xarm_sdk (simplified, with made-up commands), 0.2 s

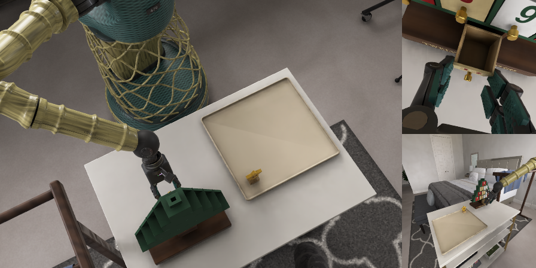R 748 -360 71, 43 -8 -90, -19 -98 0, 53. Base. Camera 1206 -472 1491, -36 21 -91, 62 78 -6
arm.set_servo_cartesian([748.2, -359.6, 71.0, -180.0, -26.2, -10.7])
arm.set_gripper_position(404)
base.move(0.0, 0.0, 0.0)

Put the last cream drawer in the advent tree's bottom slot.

arm.set_servo_cartesian([756.4, -360.6, 71.5, -180.0, -26.3, -10.7])
arm.set_gripper_position(368)
base.move(0.1, 0.0, 0.0)
